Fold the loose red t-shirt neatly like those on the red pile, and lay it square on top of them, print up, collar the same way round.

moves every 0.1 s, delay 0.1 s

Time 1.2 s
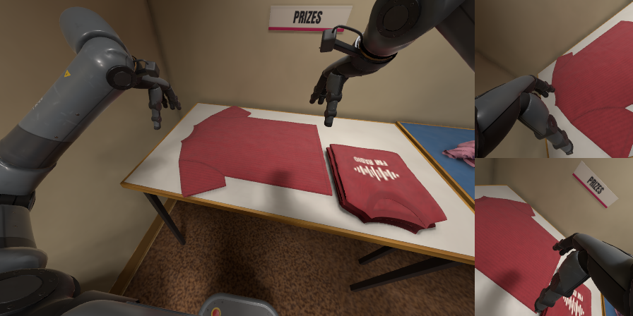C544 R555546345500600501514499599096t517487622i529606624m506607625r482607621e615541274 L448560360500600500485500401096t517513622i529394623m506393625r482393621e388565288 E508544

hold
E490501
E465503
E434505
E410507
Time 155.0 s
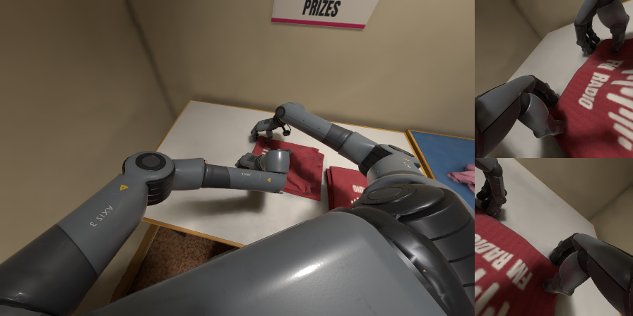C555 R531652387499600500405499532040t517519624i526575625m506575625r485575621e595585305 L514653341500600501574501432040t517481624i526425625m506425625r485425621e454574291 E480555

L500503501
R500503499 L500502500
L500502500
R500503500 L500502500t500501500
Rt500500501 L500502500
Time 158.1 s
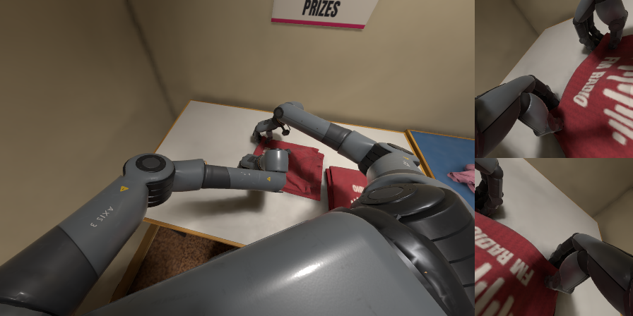C555 R533653386505600499405505532020t516526624i525561625m506563625r486562621e594584306 L515655341503600498574496432023t517475624i525435625m506436625r486438621e454575291 E480555

R503505500t500506500i499492499m500494500r500495500 L502504498i499508499m500506499r500505500
R503504500t500507499i499492499m500494499r500494500 Li499509499m500507499r500505500
R504504499t500502499i499492499m500493499r501494500 L501504498t500499499i499509499m500507499r500505500
Ri499491498m500493499r501494500 L502504498i499508499r500506500
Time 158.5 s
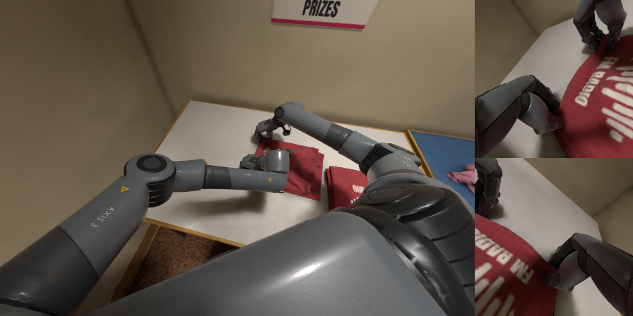C555 R533653386505600499405505532012t516529624i524556626m506558625r487556621e595584305 L516655340503600498574496433014t517473624i524442626m506443625r487444621e455575290 E480555

R503504500i500496499r501494500 Li499509498m500506499r501506500
Rm500494499r500494499 Li499508498m500506499r501506500
Rm500494499 Li500504499m500506499
Rt501507499i500494498m500498499 Lt500494499i500505498m500502499r500503499
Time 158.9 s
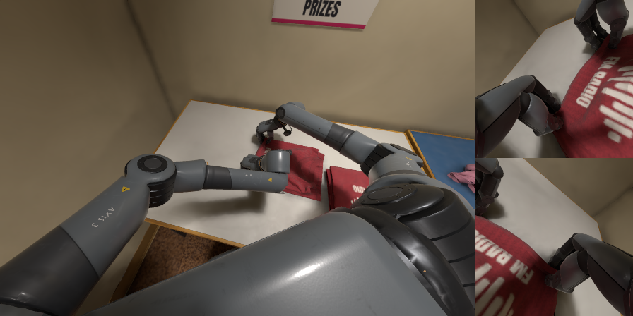C555 R534653386505600498405505532010t516527624i524554626m506553625r487549621e596584305 L516655340503600498574497433010t517474623i524448625m506448625r487450622e455575290 E480555

Rt502520495i499487495m500495497 Lt501480495i499512495m500505497
Rt504532489i498480492m500491495 Lt503469489i498518492m500508495
Rt504535485i498479490m500489494 Lt504467487i498520491m500510495
Rt504533486i498479490 Lt504468487
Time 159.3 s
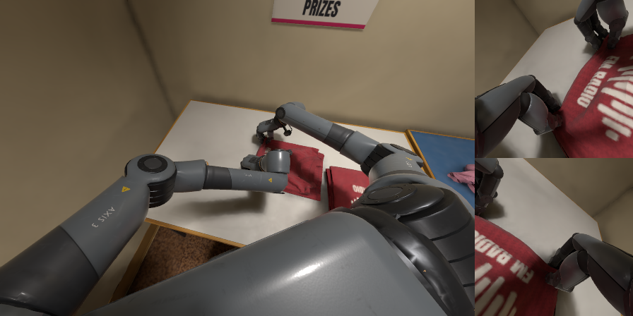C555 R534653386505600498405505532004t517531623i524551625m506552625r487548621e596584305 L516655340503600498574497433003t517469623i524450625m506449625r487452621e455576290 E480555

Rm500488494 Li498521490m500511495
Rt504533485i498479489 Lt504467485i498521489m500512494
Ri498478489 Lt504466486m500513494
Rm500487494 Lt504466485
hold
hold
Rt505534485 Lm500513493
L501504499
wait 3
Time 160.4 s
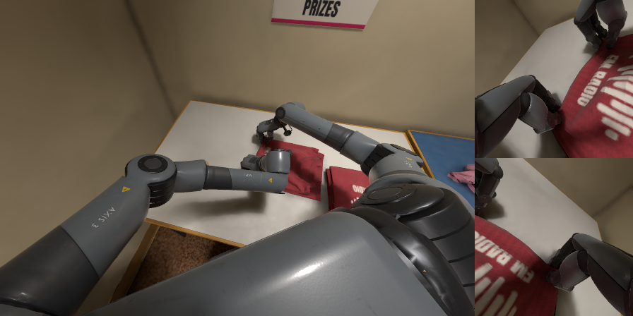C555 R534653386505600499405505532002t517532623i524550625m506551626r487548621e596584305 L516655340503600498574497433001t517468623i524450625m506450626r487452621e455576290 E480555

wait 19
R502501501 L501501499
R502497501 L501497499500501500500
R502492501500500502500m500487493 L501491499501501501500
R502486500501501502500 L501486498501501502500
R502482499501501502500 L501483498501500502500
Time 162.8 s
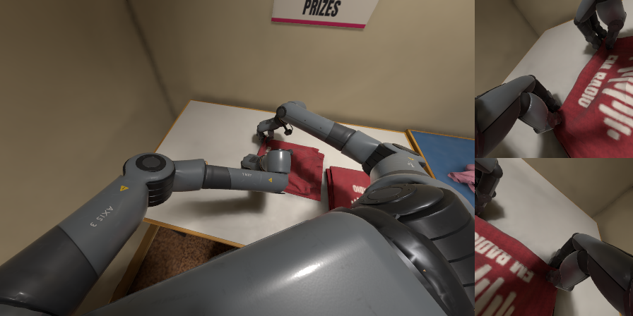C555 R534650385503600498405503532002t517533623i524550625m506552626r487548621e597582303 L516652339502600499573498432001t517468623i524450625m506450626r487452621e454574290 E480555

R502480499501501502500 L501481498502500502500
R502480500501500503500 L501481498502501502500
R501480500501500503500 L501482499501501502500
R502481500 L501482499501500502500e500488504
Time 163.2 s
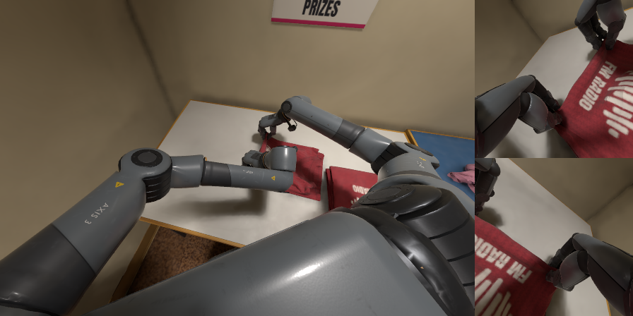C555 R535642385500600500405500533002t517533623i524550625m506552626r487548621e601579302 L517644339499600501572502431001t517468623i524450625m506450626r487452621e454571292 E480555

R502481500500501502500 L501482499502500502500e502481506
R501482500501501503500 L502482498502501502500e503479506
R501483500 L501483498e501485504
R501487500500500501500 L501487499500500501500
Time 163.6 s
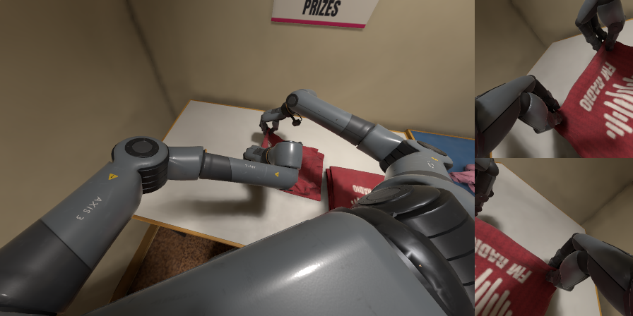C555 R535634385496600501406496534002t517533623i524550625m506552626r487548621e603576301 L517636339496600504572505431001t517468623i524450625m506450626r487452621e454563294 E480555

R500491500500500501500 L500491500501500501500
R500495500
hold
hold
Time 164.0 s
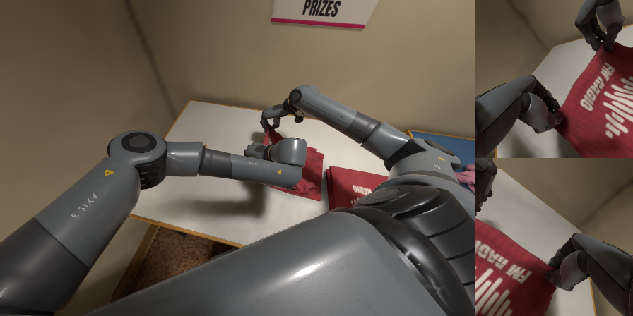C555 R536631384495600501406495534002t517533623i524550625m506552626r487548621e604576301 L518633339495600505572507431001t517468623i524450625m506450626r487452621e454563294 E480555

hold
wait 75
R499497500 L498497499e499494502
R498494499501500501500 L497494498500501501500e498488503
R496491498501501502500 L494490497501502501500e496484504
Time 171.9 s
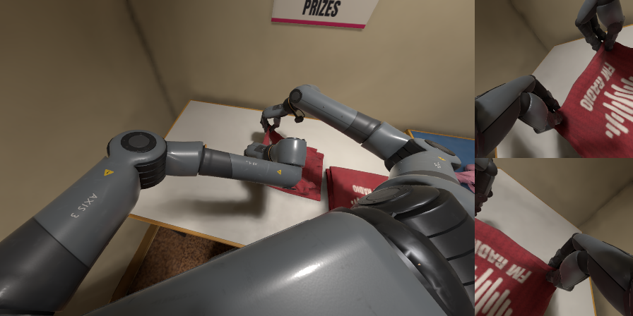C555 R535630384495600501406495534002t517533623i524550625m506552626r487548621e604575300 L517632338495600505572507431001t517468623i524450625m506450626r487452621e454560295 E480555

R494488496501501502500 L492487496502502502500e492485503
R492484495501501503500 L489484496502502502500e489487503
R491482494501502503500 L487481495502502502500
R490480493501503503500 L485478495502503502500
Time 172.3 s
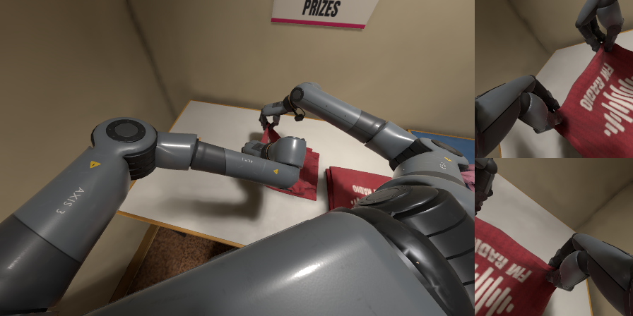C555 R533626383492600503407491535002t517533623i524550625m506552626r487548621e605574299 L514627337493599507570510429001t517467623i524450625m506450626r487452621e451556296 E480555

R489479492502503504500 L484478495502504503500e484476502
R488479492502503504500 L482478494502504503500e485468502
R488480491501503503500 L482478494502505503500
R487480491501503503500 L481479494502505502500
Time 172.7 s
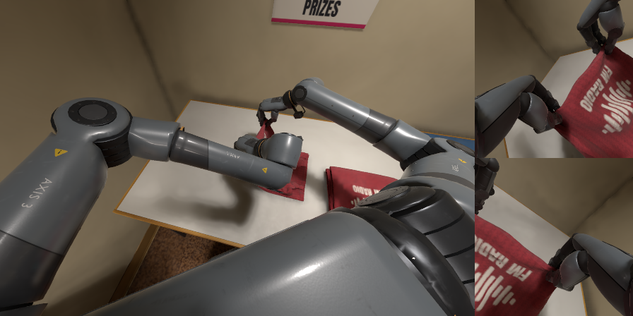C555 R527616379486599506409485539001t517533623i524550625m506552626r487548621e609570297 L506616335490599512565516425001t517467623i524450625m506450626r487452621e441544297 E480555

R487481491501504503500 L480479494502505502500
R486482491501504503500 L479480494502505502500
R486481490501504502500 L479481494502505502500
R486482489501504502500 L479482494501505501500e474482492
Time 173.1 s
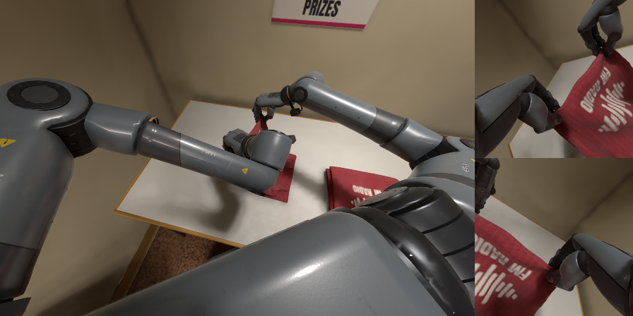C555 R521607375483598509412481544001t516533623i524550625m506552626r487548621e611568295 L497608332488598516558519421001t517467623i524450625m506450626r487452621e431537295 E480555

R485483489501505502500e503492499 L478482495501506501500
R484484489501505502500 L477483495502507502500
R483483488501505502500 L476483494502507502500
R483484487501506502500 L475484494501507501500
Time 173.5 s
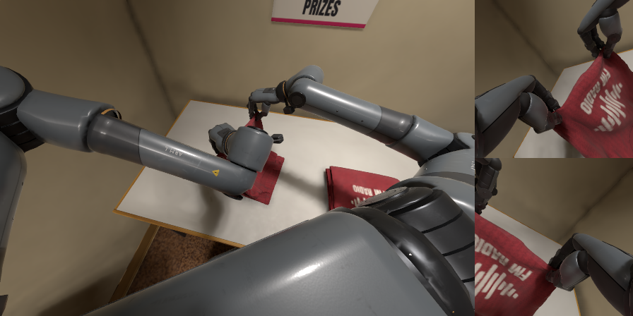C555 R515600371481597511416478550001t516533623i524550625m506552626r487548621e611565295 L487600330488597519550522416001t517467623i524450625m506450626r487452621e418530289 E480555

R484484487501506501500 L475485494501507501500
R483486487501506501500 L475486494501507501500
R483486487501507501500 L475486495501507501500
R486488489501506501500 L478489496501507501500
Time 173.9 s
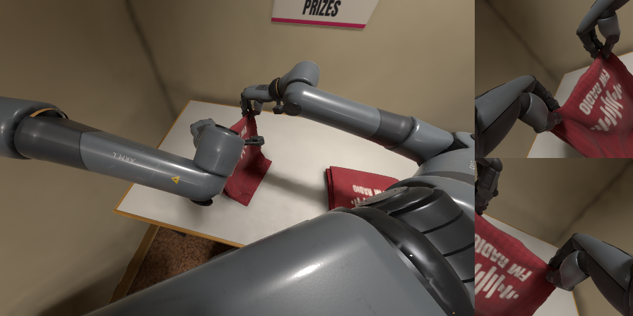C555 R507593365480597515422476558001t516533623i524550625m506552626r487548621e610566296 L477593328490597522540524412000t517466623i524450625m506451625r487452621e404525280 E480555

R489491491500504501500 L484492496501506500500e472523483
R490494492500504501500 L487493496500505500500e468562486
R491494494500503500500 L486494497500504500500e474586484
R492495495500503500500 L485496498500502500500e486588482
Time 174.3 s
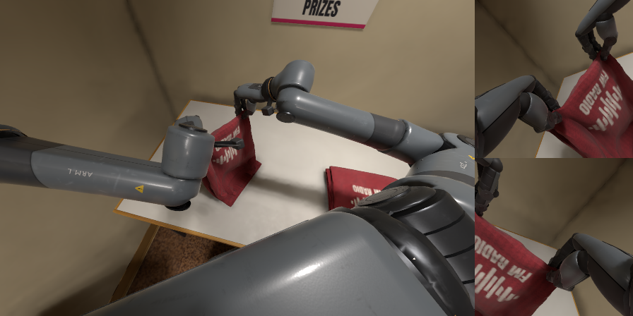C555 R502590362480597517427474563001t516533623i524550625m506552626r487548621e608569298 L470590326492597524531525408000t517466623i524450625m506451625r487452621e392547273 E480555

R493496495500503500500 L485497498500501500500e497576481
R495496495 L489497498500501500500e502556483
R497497496500501500500 L493498498500501501500e505539488
L496499499e502521493
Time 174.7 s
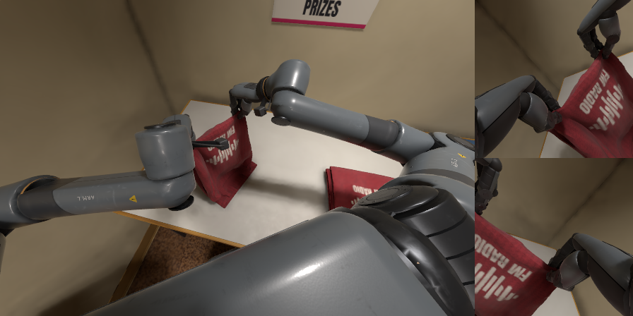C555 R500588359481597517429474565001t516533623i524550625m506552626r487548621e607570300 L466588325493597524528525407000t517466623i524450625m506451625r487452621e392572266 E480555

hold
L500501500500500500500
L500500500
hold
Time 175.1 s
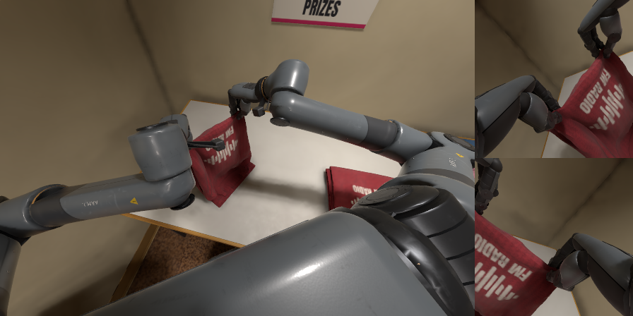C555 R499588359481597517429474566001t516533623i524550625m506552626r487548621e607570300 L465588325492597524528526407000t517466623i524450625m506451625r487452621e392574265 E480555

hold
hold
hold
R500498500 L500499500
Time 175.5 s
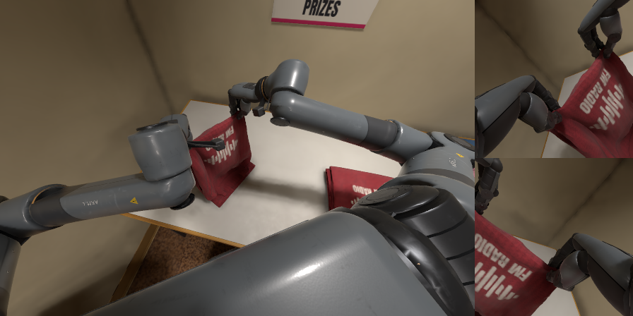C555 R499588359481597517429474566001t516533623i524550625m506552626r487548621e607570300 L465588325492597524528526407000t517466623i524450625m506451625r487452621e392574265 E480555

R500494500e500495500 L500495499e500495500
R500488499e500489500 L500489499e500488500
R500483499e500483500 L500482499e500482500
R500478499e500479500 L500477499e500479501
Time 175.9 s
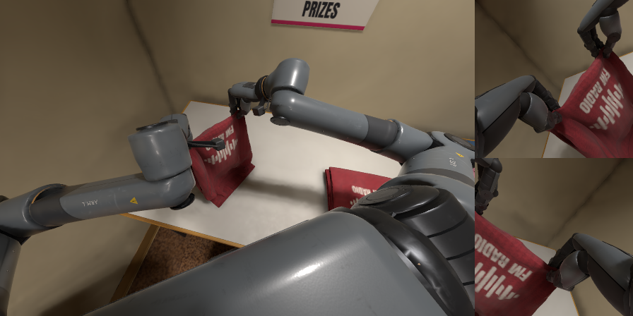C555 R499587359481597517429474566001t516533623i524550625m506552626r487548621e607570300 L465588325492597524528526407000t517466623i524450625m506451625r487452621e392574265 E480555

R500474500e500476501 L500474499e501478501
R500475500e500477501 L500475500e500478501
R501478500e500479500 L500478500e500479500
R501478500e500479500 L500478500e500479500
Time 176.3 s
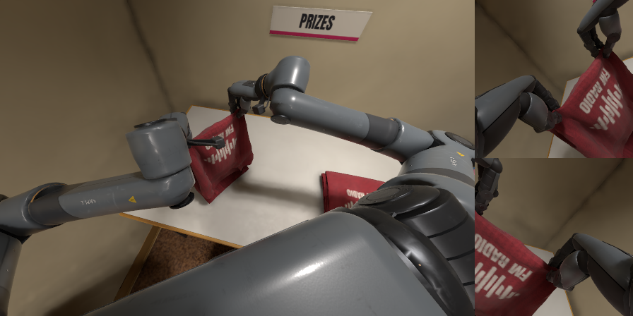C555 R499586359481597517429474566001t516533623i524550625m506552626r487548621e607568300 L465586325492597524528526407000t517466623i524450625m506451625r487452621e392572266 E480555

R500478500e500478500 L500478500e500479500
R500479500e500478500 L500479499e499478499
R500479500e500478500 L500478499e499478499
R500478500e500478500 L499478500e499478500
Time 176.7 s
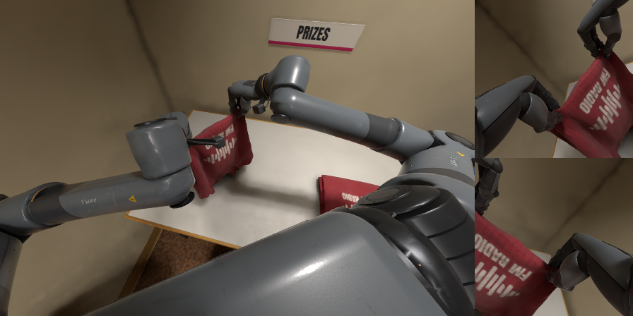C555 R499586359481597517429474566001t516533623i524550625m506552626r487548621e607569300 L465586325492597524528526407000t517466623i524450625m506451625r487452621e392574266 E480555

R500479500e500479500 L499479500e500479500
R500479500e500480500 L500479500e500480500
R500479500e500480499 L500479499e500479500
R500482499e501480499 L500482499e499479499
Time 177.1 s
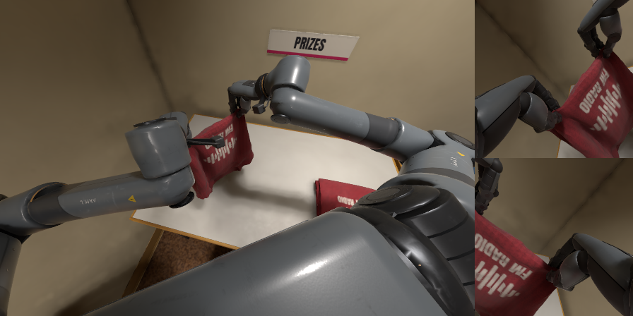C555 R499586359481597517429474566001t516533623i524550625m506552626r487548621e607568300 L465586325492597524528526407000t517466623i524450625m506451625r487452621e393572266 E480555

R501488499e501483498 L500488499e499483498
R501494500e500492498 L500494500e499491498
Re499498500
hold
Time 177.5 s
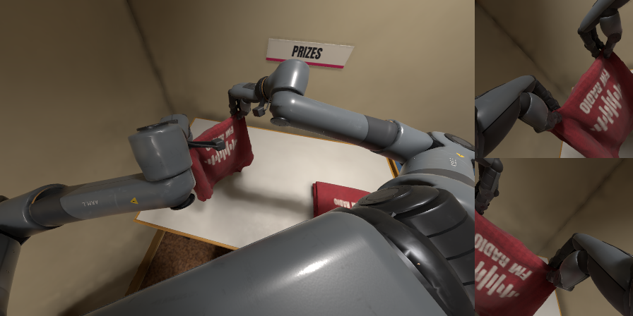C555 R499588359481597517429474566001t516533623i524550625m506552626r487548621e607570300 L465588325492597524528526407000t517466623i524450625m506451625r487452621e392574265 E480555

hold
hold
R500499499
hold
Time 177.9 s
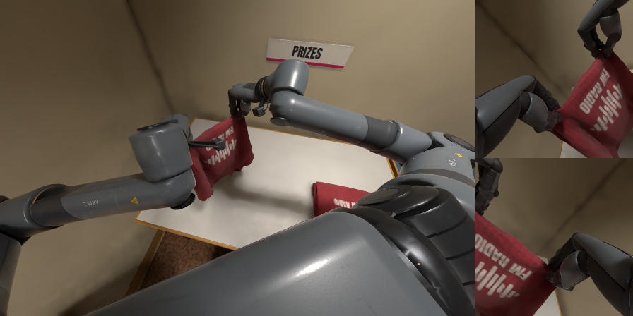C555 R499588359481597517429474566001t516533623i524550625m506552626r487548621e607570300 L465588325492597524528526407000t517466623i524450625m506451625r487452621e392574265 E480555

hold
hold
hold
hold
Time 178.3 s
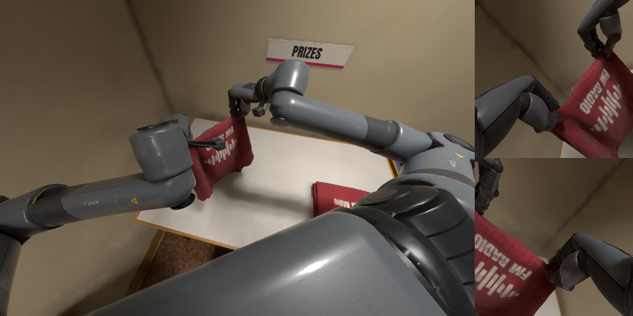C555 R499588359481597517429474566001t516533623i524550625m506552626r487548621e607570300 L465588325492597524528526407000t517466623i524450625m506451625r487452621e392574265 E480555

hold
hold
hold
R500499500
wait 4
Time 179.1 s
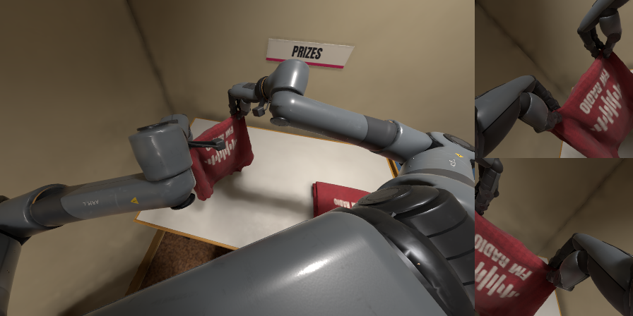C555 R499588359481597517429474566001t516533623i524550625m506552626r487548621e607570300 L465588325492597524528526407000t517466623i524450625m506451625r487452621e392574265 E480555

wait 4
B495500500
B483500500
B469500500
B457500501
